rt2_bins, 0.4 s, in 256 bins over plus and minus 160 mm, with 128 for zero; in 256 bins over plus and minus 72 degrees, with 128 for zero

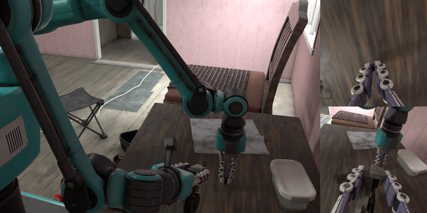R 607 99 632, 18 88 -44, 98 -20 0, 40. L 677 263 505, 0 -1 -100, 99 13 0, 7. Camera 724 -502 1117, -29 85 -45, 95 32 0

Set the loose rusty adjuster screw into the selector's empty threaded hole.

0 128 128 128 128 128 128 188 127 125 203 121 136 152 255
